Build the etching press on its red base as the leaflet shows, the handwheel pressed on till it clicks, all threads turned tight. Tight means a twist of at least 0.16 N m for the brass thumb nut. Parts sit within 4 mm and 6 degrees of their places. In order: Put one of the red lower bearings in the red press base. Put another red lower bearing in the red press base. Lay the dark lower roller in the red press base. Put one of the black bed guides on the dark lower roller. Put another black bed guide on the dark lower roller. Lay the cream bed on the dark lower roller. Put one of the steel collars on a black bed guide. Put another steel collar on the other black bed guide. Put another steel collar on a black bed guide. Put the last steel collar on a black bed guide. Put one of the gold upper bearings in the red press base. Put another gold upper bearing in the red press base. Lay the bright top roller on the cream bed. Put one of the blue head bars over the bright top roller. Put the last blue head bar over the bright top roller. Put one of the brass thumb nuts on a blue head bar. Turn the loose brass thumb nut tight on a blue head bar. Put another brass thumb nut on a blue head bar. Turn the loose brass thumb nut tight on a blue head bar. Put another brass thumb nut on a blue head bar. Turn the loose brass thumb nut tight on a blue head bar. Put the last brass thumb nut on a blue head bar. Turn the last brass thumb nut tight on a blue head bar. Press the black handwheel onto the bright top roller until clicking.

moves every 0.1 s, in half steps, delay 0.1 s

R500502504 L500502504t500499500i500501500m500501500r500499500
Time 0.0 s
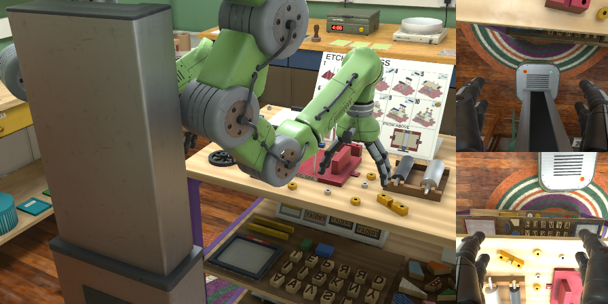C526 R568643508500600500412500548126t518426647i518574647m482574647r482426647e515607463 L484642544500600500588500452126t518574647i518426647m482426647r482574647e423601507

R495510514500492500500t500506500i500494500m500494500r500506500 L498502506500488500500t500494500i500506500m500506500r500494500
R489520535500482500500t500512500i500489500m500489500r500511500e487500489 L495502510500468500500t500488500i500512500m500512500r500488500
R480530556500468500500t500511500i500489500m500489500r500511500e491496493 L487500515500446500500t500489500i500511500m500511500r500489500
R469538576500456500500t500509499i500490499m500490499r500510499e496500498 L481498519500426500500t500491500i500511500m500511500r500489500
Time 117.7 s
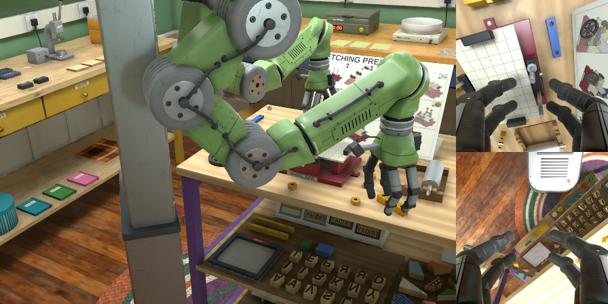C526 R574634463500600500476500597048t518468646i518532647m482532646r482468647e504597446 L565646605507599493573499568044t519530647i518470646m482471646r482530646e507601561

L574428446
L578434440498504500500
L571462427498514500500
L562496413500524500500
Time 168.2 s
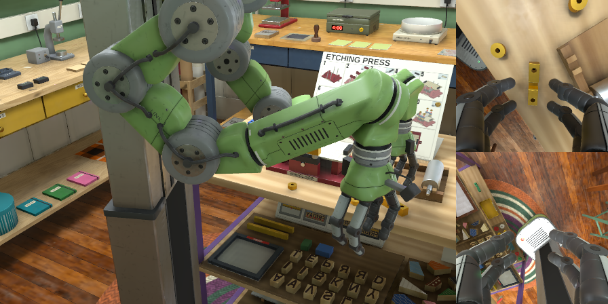C526 R553631428500600500420500439048t518468646i518532647m482532646r482468647e481594442 L598662527500600500587500549046t519531646i518469646m482469646r482531647e523613536

hold
hold
hold
L500516498
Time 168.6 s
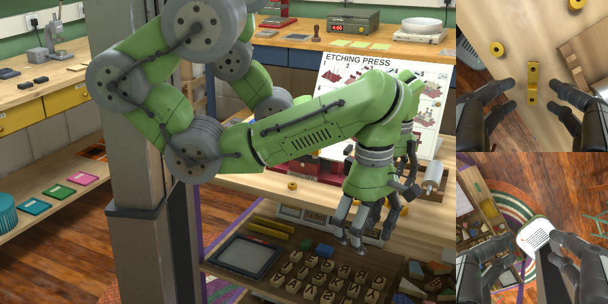C526 R553631428500600500420500439048t518468646i518532647m482532646r482468647e481594442 L598662527500600500587500549046t519531646i518469646m482469646r482531647e523613536

L502532496
L502534496500502500500
L502528496500502498500
L500518498
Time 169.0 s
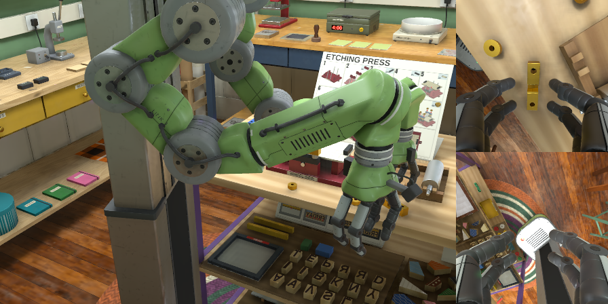C526 R553631428500600500420500439048t518468646i518532647m482532646r482468647e481594442 L599668527500600500587501549046t519531646i518469646m482469646r482531647e523615536

hold
L498502500
hold
hold
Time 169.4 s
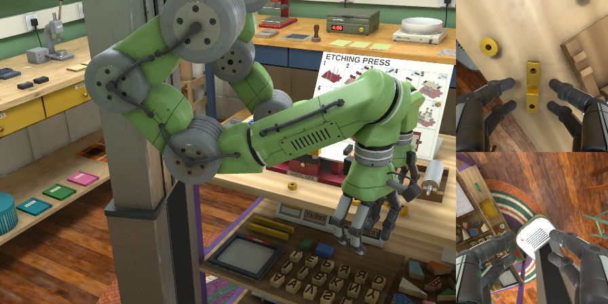C526 R553631428500600500420500439048t518468646i518532647m482532646r482468647e481594442 L599669526500600500587500548046t519531646i518469646m482469646r482531647e522615536

hold
L498500500
L494498500
hold
L496500500
hold
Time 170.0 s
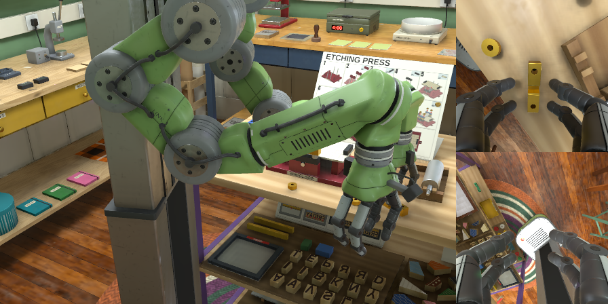C526 R553631428500600500420500439048t518468646i518532647m482532646r482468647e481594442 L598669526500600500587500549046t519531646i518469646m482469646r482531647e522615536

hold
L502510500t500498500i500503500m500503500r500497500
L504518500502502500500t500496500i500505500m500505500r500495500
L504526500t500496500r500495500
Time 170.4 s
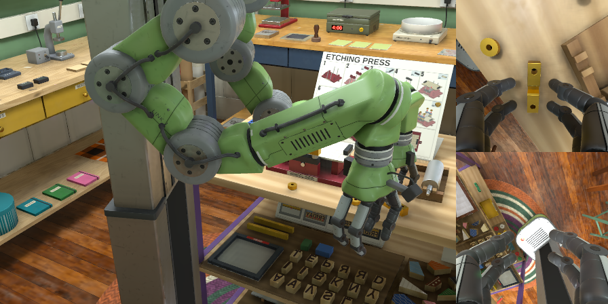C526 R553631428500600500420500439048t518468646i518532647m482532646r482468647e481594442 L599670526500600500588500548044t519530646i518470646m482471646r482530647e522615536

L502530500500500500500t500496500i500505500m500505500r500495500
L500524500t500496500i500505500m500505500r500495500
L498516502t500496500i500505500m500505500r500495500
L498508502500500500500t500496500i500505500m500505500r500495500
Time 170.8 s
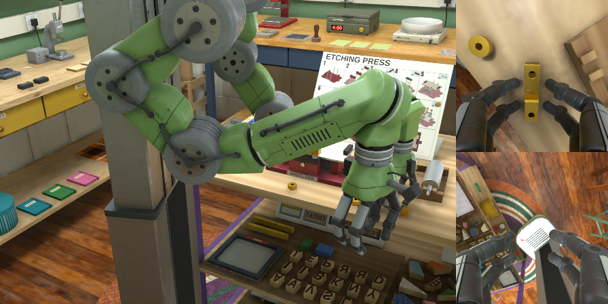C526 R553631428500600500420500439048t518468646i518532647m482532646r482468647e481594442 L599675526500600500588500548032t519524646i518476646m482477646r482523647e523616536

Lt500496500i500505500m500505500r500495500
Lt500496500i500505500m500505500r500495500
Lt500496500i500505500m500505500r500495500
Lt500496500i500505500m500505500r500495500
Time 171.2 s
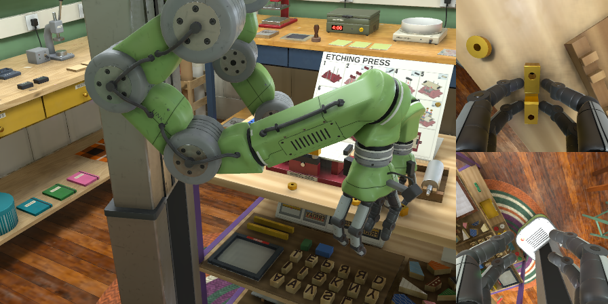C526 R553631428500600500420500439048t518468646i518532647m482532646r482468647e481594442 L599676526500600500588500548023t519520646i518481646m482482646r482518647e523616536

Lt500496500i500502500m500499500r500498500
Lt500496501i500499500m500499500r500500499
Lt500494498i500511496m500512496r500488496
Lt500482491i500531485m500532485r500470485
Lt500471482i500545471m500545470r500457472
Lt500468480i500546467m500546466r500455467
Lt500469480m500545467
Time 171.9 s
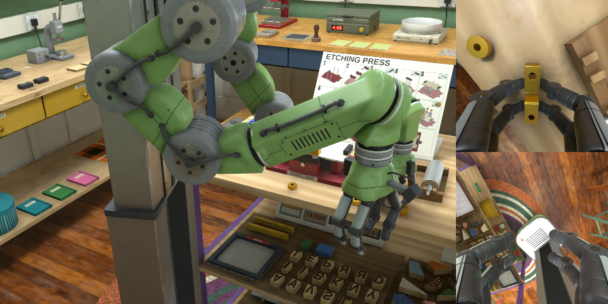C526 R553631428500600500420500439048t518468646i518532647m482532646r482468647e481594442 L599676526500600500588500548013t519515646i518485646m482485646r482515646e523616536

Lr500455468
Lt500470481
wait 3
L498498498
hold
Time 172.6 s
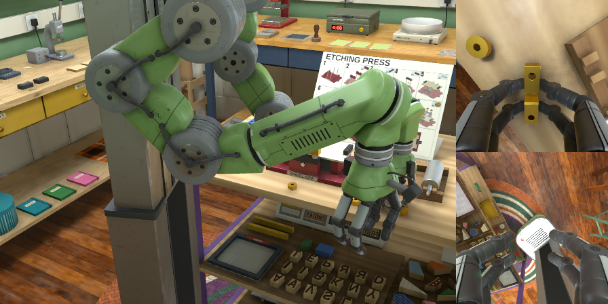C526 R553631428500600500420500439048t518468646i518532647m482532646r482468647e481594442 L599676526500600500588500548013t519514645i518485646m482485646r482514646e523616536

hold
hold
L498496502
L498488502
L496468506500498500500
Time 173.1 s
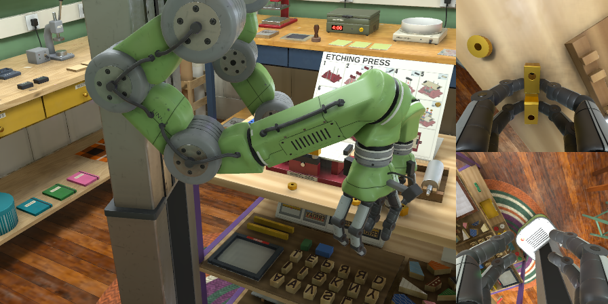C526 R553631428500600500420500439048t518468646i518532647m482532646r482468647e481594442 L599675526500600500588500548013t519514645i518485646m482485646r482514646e523616536

L493448517500496500500
L489436543500492500500
L483434571500488500500
L479440596500484500500
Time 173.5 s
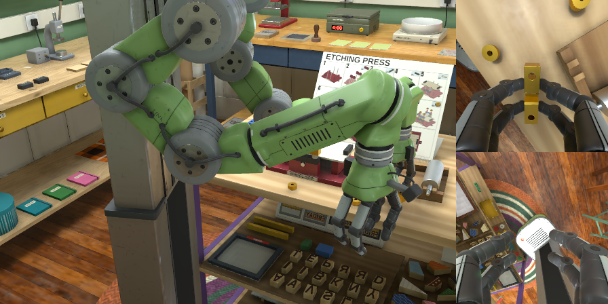C526 R553631428500600500420500439048t518468646i518532647m482532646r482468647e481594442 L598665531500600500586500551013t519514645i518485646m482485646r482514646e522614536

L476450610500482500500
L474454614500482502500
L474454614502482502500
L476454614502480502500
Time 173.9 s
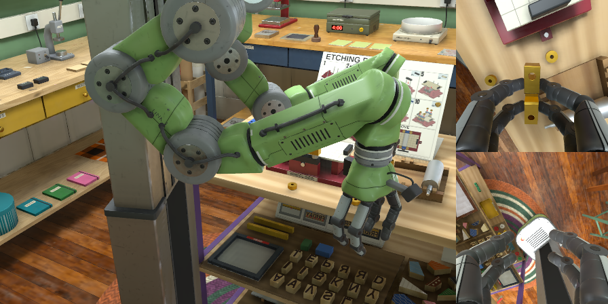C526 R553631428500600500420500439048t518468646i518532647m482532646r482468647e481594442 L593654553500600499579500561013t519514645i518485646m482485646r482514646e520611539

L474456612502480502500
L474454614502482500500
L472454614502482500500
L460458611502480500500
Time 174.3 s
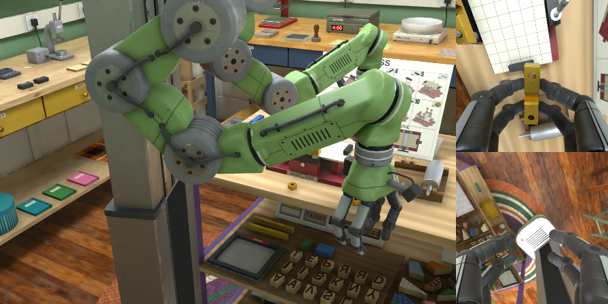C526 R553631428500600500420500439048t518468646i518532647m482532646r482468647e481594442 L589644577500600499570500572013t519514645i518485646m482485646r482514646e523605545

L445466602502478502500
L426478584502480502500
L414492564502482500500
L431512539502486500500
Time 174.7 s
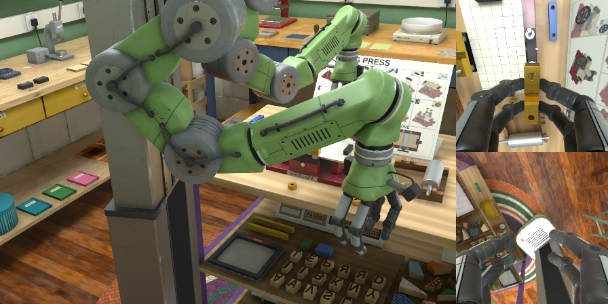C526 R553631429500600500420500439048t518468646i518532647m482532646r482468647e481594442 L578637599500600499558500581013t519514645i518485646m482485646r482514646e524600551

L459522521r500456469
L483518509
L494508502500498502500
hold
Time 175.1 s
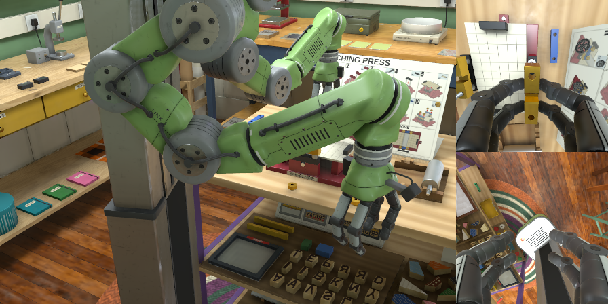C526 R553631429500600500420500439048t518468646i518532647m482532646r482468647e481594442 L568639606501600500553500585013t519514645i518485646m482485646r482514646e520602550

hold
hold
hold
Le493474492
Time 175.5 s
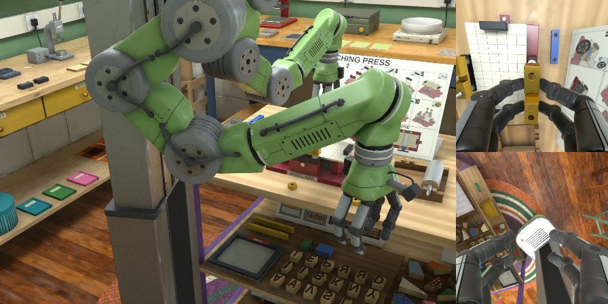C526 R553631429500600500420500439048t518468646i518532647m482532646r482468647e481594442 L568640606500600500552500585013t519514645i518485646m482485646r482514646e520602550

L498500496
Le493480492
Le496484496
hold
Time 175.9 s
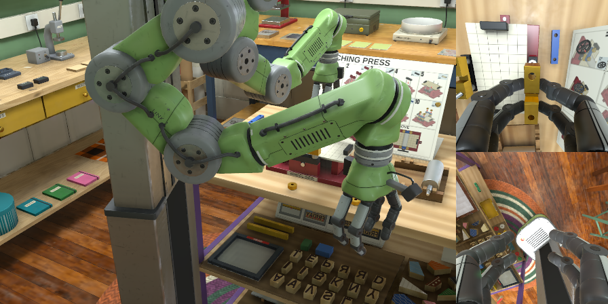C526 R553631429500600500420500439048t518468646i518532647m482532646r482468647e481594442 L568640605500600500552500585013t519514645i518485646m482485646r482514646e520600550

L498500500
L498504500
L500508500500502500500
L500510500
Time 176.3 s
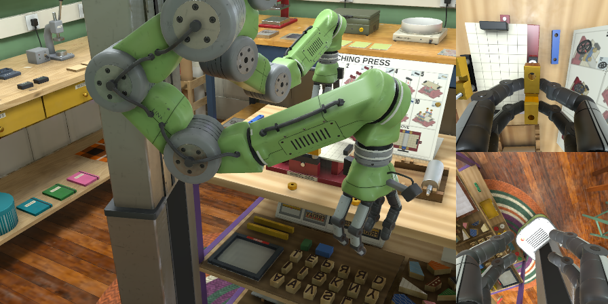C526 R553631429500600500420500439048t518468646i518532647m482532646r482468647e481594442 L568640605500600500552500585013t519514645i518485646m482485646r482514646e519599550

L500510500502502500500
L500510498
L498510498
L498510498500500498500
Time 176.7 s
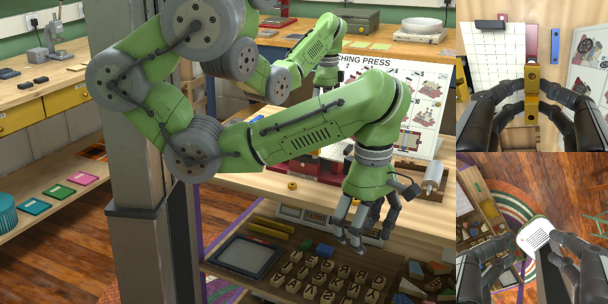C526 R553631429500600500420500439048t518468646i518532647m482532646r482468647e481594442 L568643605500600500553500585013t519514645i518485646m482485646r482514646e519601549

L498510498
L498512500
L498510500
L498510498
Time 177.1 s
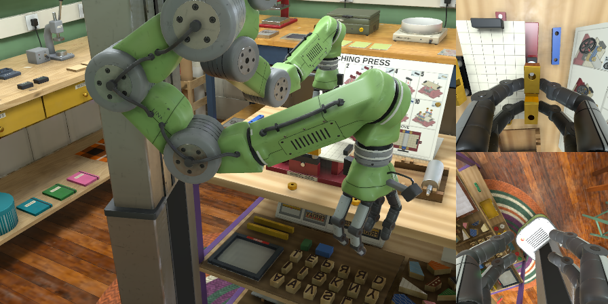C526 R553631429500600500420500439048t518468646i518532647m482532646r482468647e481594442 L568645606500600500553500585013t519514645i518485646m482485646r482514646e519602549

L498510498
L498510500
L498510500i500545467r500456470
L500510498
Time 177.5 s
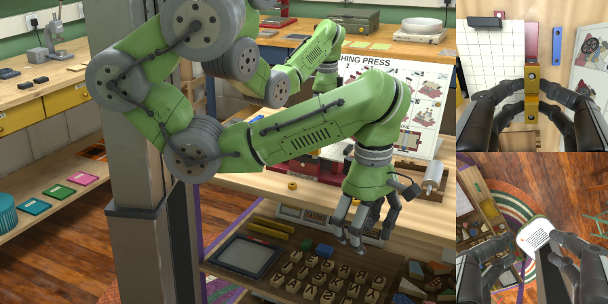C526 R553631429500600500420500439048t518468646i518532647m482532646r482468647e481594442 L568647606500600500553500585013t519514645i518485646m482485646r482514646e519603549

L500510498
L498512498
L498512498
L498510498
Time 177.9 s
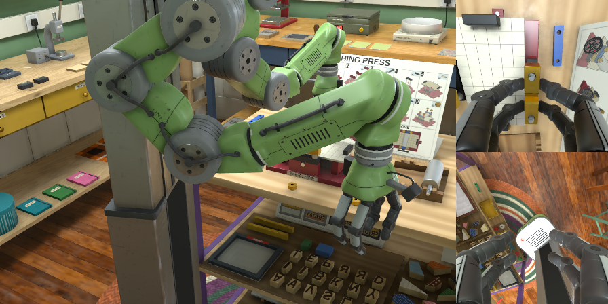C526 R553631429500600500420500439048t518468646i518532647m482532646r482468647e481594442 L568650605500600500553500585013t519514645i518485646m482485646r482514646e519604549

L498510500
L498510500
L498510498
L498510498
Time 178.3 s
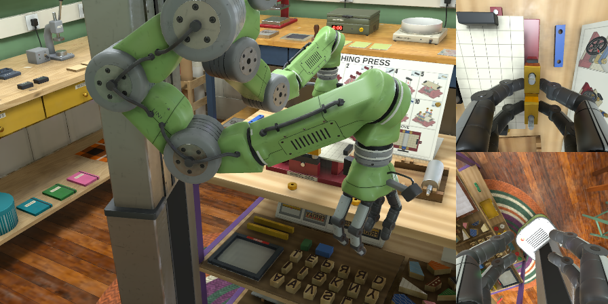C526 R553631429500600500420500439048t518468646i518532647m482532646r482468647e481594442 L568652605500600500553500585013t519514645i518485646m482485646r482514646e518605548

L498510500
L500510500
L500510498
L498508498
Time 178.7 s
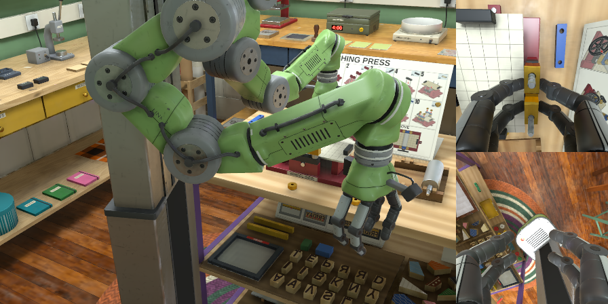C526 R553631429500600500420500439048t518468646i518532647m482532646r482468647e481594442 L568655605500600500553500585013t519514645i518485646m482485646r482514646e518606548

hold
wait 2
Lt500484492i500526487m500526487r500475489
Lt500499500i500501500m500501500r500499500
Lt500501500i500499500m500499500r500501500
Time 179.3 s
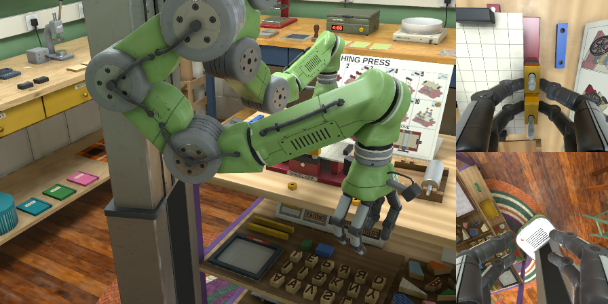C526 R553631429500600500420500439048t518468646i518532647m482532646r482468647e481594442 L568655605500600500553500585013t519514645i518485646m482485646r482514646e518607548

Lt500501500i500499500m500499500
Lt500501499i500499499m500499499r500501499
Lt500502499i500498499m500498499r500501499
Lt500507500i500493500m500493500r500507500
Lr500507500
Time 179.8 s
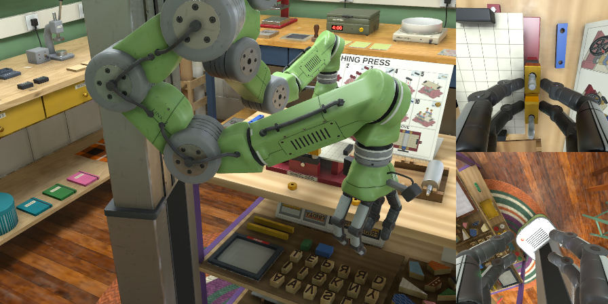C526 R553631429500600500420500439048t518468646i518532647m482532646r482468647e481594442 L568655605500600500553500585020t519518645i518482646m482482646r482518646e518607548

Lt500504501
Lt500502501i500497500m500497500r500503500
L500498500t500507500i500493500m500493500r500507500
L500494500t500512500i500488500m500488500r500512500
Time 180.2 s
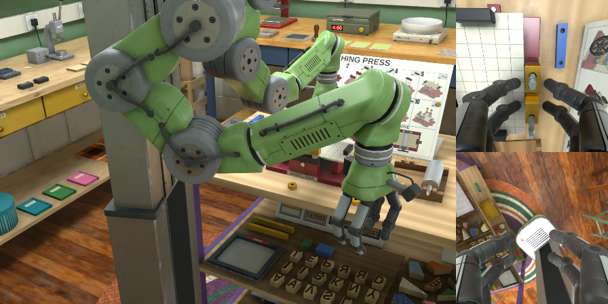C526 R553631429500600500420500439048t518468646i518532647m482532646r482468647e481594442 L568655605500600500553500585032t519524646i518476646m482476647r482524646e518607548

L507480491500506500500t500516500i500484500m500484500r500516500
L521466480500514500500t500514500i500485500m500485500r500515500
L549470460500532500500
L576488438500550500500
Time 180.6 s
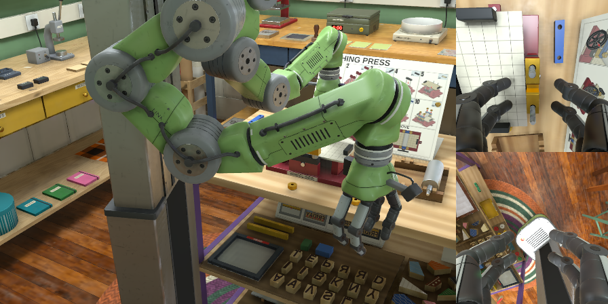C526 R553631429500600500420500439048t518468646i518532647m482532646r482468647e481594442 L570651604500600500558499582064t519540646i518460647m482460647r482540646e519605548

L593502425498560500500
L599506423498564500500
L600510420500564500500
L598514421500564498500
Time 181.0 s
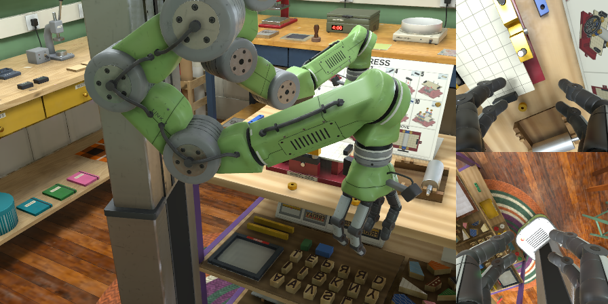C526 R553631428500600500420500439048t518468646i518532647m482532646r482468647e481594442 L589649589499600500586501551072t519544646i518456646m482456647r482544646e526603548

L598514421498564498500
L598514421498564498500
L599514423498564498500
L599516423498564496500
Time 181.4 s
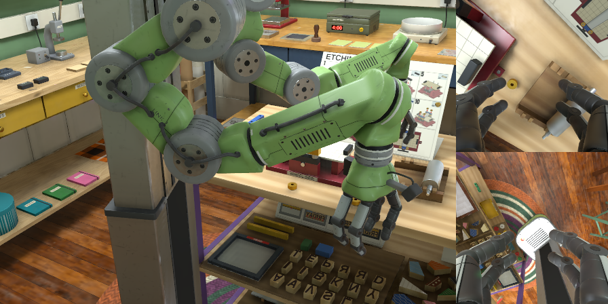C526 R553631429500600500420500439048t518468646i518532647m482532646r482468647e481594442 L608652573498600500599502512073t519544646i518456646m482456647r482544646e539601547

L593520425500560496500
L585528432500554496500
L559538454498538496500
L528544476498520496500
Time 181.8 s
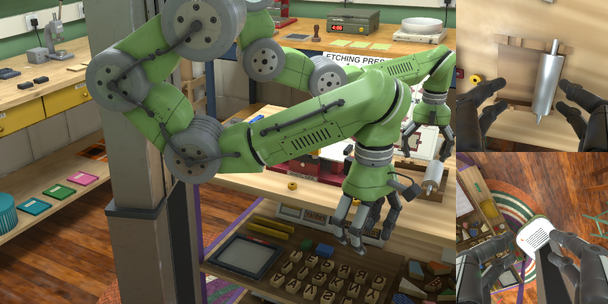C526 R553631428500600500420500439048t518468646i518532647m482532646r482468647e481594442 L631657555498600501592502462073t519544646i518456646m482456647r482544646e555597544

L508532493
L498514500
hold
hold
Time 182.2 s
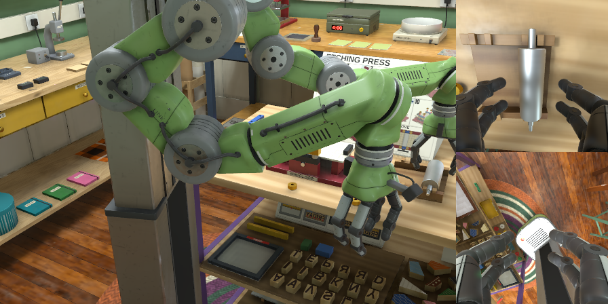C526 R553631428500600500420500439048t518468646i518532647m482532646r482468647e481594442 L634663552499600500589501454073t519544646i518456646m482456647r482544646e558597543

hold
hold
L500502500
hold
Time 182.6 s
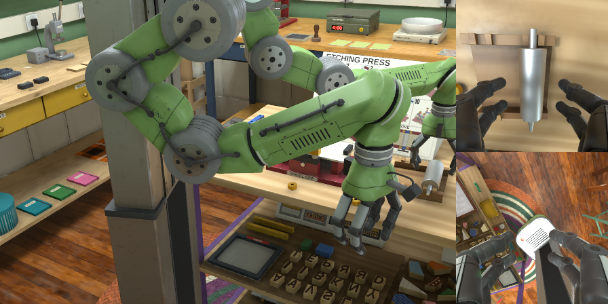C526 R553631428500600500420500439048t518468646i518532647m482532646r482468647e481594442 L634663552500600500589500454073t519544646i518456646m482456647r482544646e558597543

L500500502
hold
hold
L498502498
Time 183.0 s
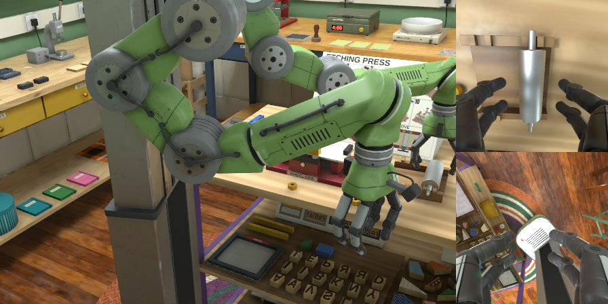C526 R553631428500600500420500439048t518468646i518532647m482532646r482468647e481594442 L635663552500600500589500454073t519544646i518456646m482456647r482544646e558597543

L498504498t500495500i500505500m500505500r500495500
L496510500
L496516502t500495500i500505500m500505500r500495500
L496524502502500500500t500495500i500505500m500505500r500495500
L498528500t500495500i500505500m500505500r500495500
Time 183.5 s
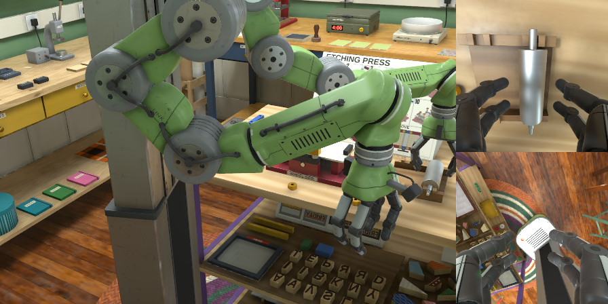C526 R553631428500600500420500439048t518468646i518532647m482532646r482468647e481594442 L634664552500600500589500454065t519540646i518459646m482459647r482541646e558598543

L500528500t500495500i500505500m500505500r500495500
L500522500t500495500i500505500m500505500r500495500
L498516498t500495500i500505500m500505500r500495500
L498508498t500496500i500505500m500505500r500495500
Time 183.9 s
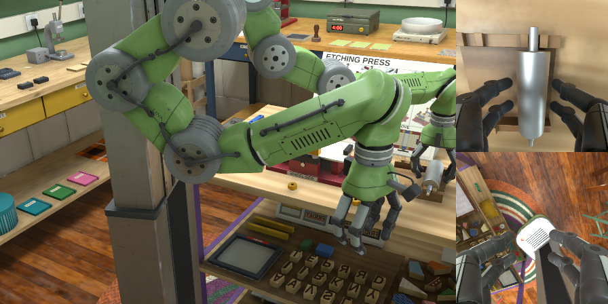C526 R553631428500600500420500439048t518468646i518532647m482532646r482468647e481594442 L634671552499600500589501454052t519533646i518465646m482466647r482535646e559599543

Lt500495500i500505500m500505500r500495500
Lt500496500i500505500m500505500r500495500
Lt500496500i500505500m500505500r500495500
L498502500t499500500i500501500m500501500r500500501
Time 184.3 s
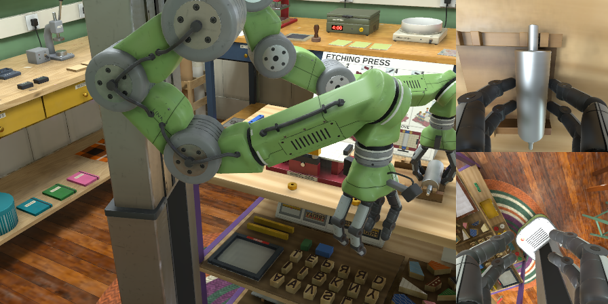C526 R553631428500600500420500439048t518468646i518532647m482532646r482468647e481594442 L634671552500600500589500454041t519528647i518471647m482471647r482529646e558599543

Lt500489497i500516495m500517495r500484496
Lt500475490i500535485m500535485r500465485
Lt500464482i500548473m500548472r500451472
Lm500547473
Lt500466483r500453473
Lt500466484r500454474
hold
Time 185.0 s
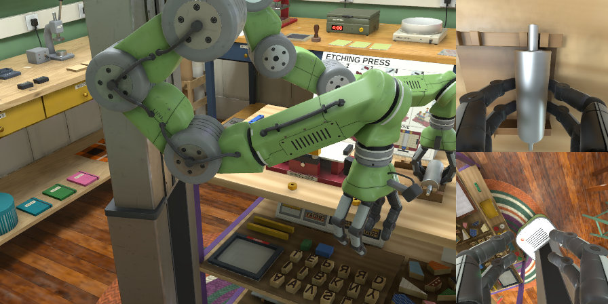C526 R553631428500600500420500439048t518468646i518532647m482532646r482468647e481594442 L634672552500600500589500454036t518526645i518473646m482474646r482526646e558599543

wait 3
L496498500
L496496500
hold
hold
L496490502
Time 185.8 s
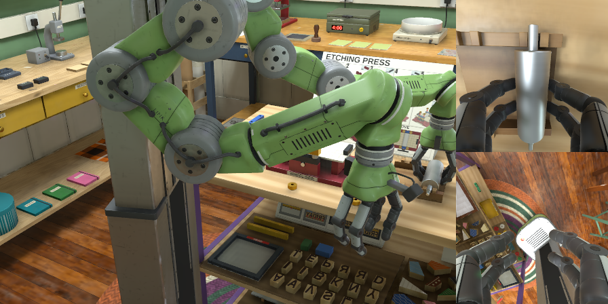C526 R553631428500600500420500439048t518468646i518532647m482532646r482468647e481594442 L634672552500600500589500454036t518526645i518473646m482474646r482526646e558599543

L496482502498498498500
L496458504
L495430508500500498500
L474418524
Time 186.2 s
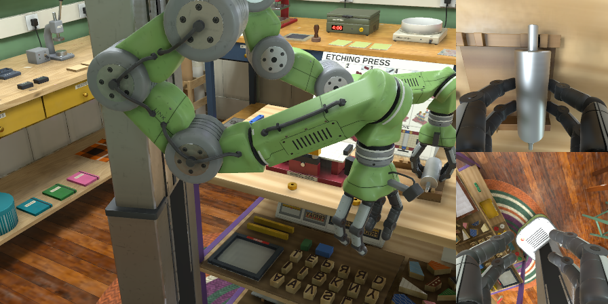C526 R554631429500600500420499439048t518468646i518532647m482532646r482468647e481594442 L633668553500600499589500455036t518526646i518473646m482474646r482526646e557599543

L447412544500502500500
L428424559
L423436568500502500500
L417450568500504500500
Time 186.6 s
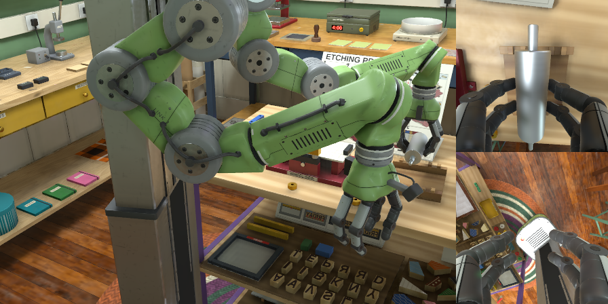C526 R553631429500600500420500439048t518468646i518532647m482532646r482468647e481593442 L622653564500600499589499454036t518526645i518473646m482474646r482526646e548598546

L421446570502504500500
L419446570
L419446568502502502500
L417450566500504502500
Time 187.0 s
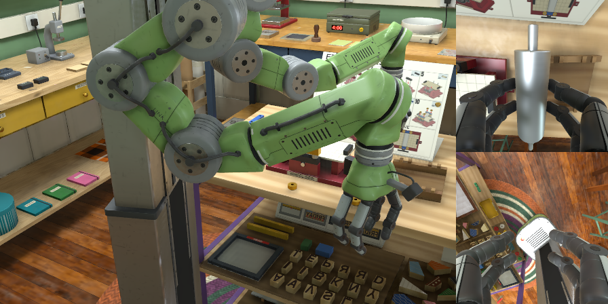C526 R553631429500600500420500439048t518468646i518532647m482532646r482468647e481594442 L607645577501600499588499452036t518526645i518473646m482474646r482526646e535597548

L414450564
L406454555502502500500
L396460538502502500500
L388472510502504502500e440492468
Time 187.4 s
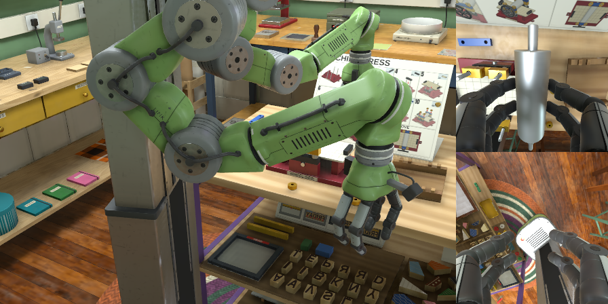C526 R553631429500600500420499439048t518468646i518532647m482532646r482468647e481594442 L588637591501600499587499450036t518526645i518473646m482474646r482526646e525593549

L389484490
L398508479500502502500
L416530480500502502500
L447544486500502502500
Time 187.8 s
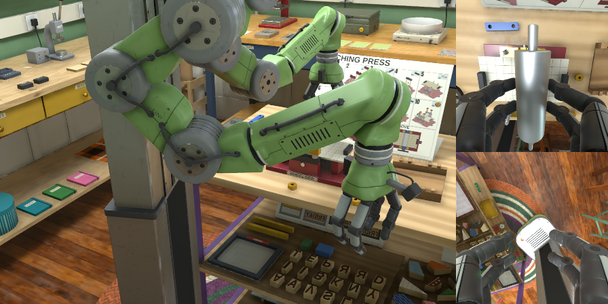C526 R553631429500600500420500439048t518468646i518532647m482532646r482468647e481594442 L563637591501600500586499448036t518526645i518473646m482473646r482526646e511594539

L475542494
L494524498
L498504500
hold
